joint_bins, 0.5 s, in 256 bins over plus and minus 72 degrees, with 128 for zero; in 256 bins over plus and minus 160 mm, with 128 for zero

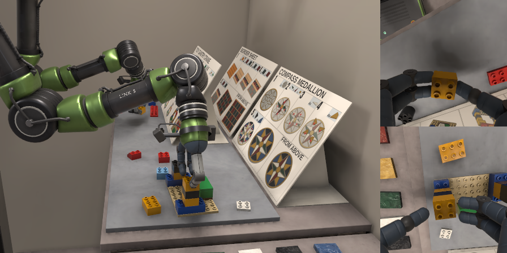R joints -2 18 95 -37 -102 -113, 572 -260 93, -3 6 -100, -23 97 6, 39, tips 0 -28 128, 12 28 131, -12 28 130. L joints 9 -15 125 -34 -88 -126, 378 330 58, 0 0 -100, 36 93 0, 25, tips 0 22 127, 12 -20 129, -12 -20 130. Torso joints 646. Base. Camera 568 -1005 495, 0 94 -34, 100 1 3

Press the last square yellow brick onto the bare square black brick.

153 116 147 129 116 157 96 128 128 128 128 128 128 128 128 128 89 142 121 125 116 134 21 128 128 128 128 128 128 128 128 128 128 128 128 128
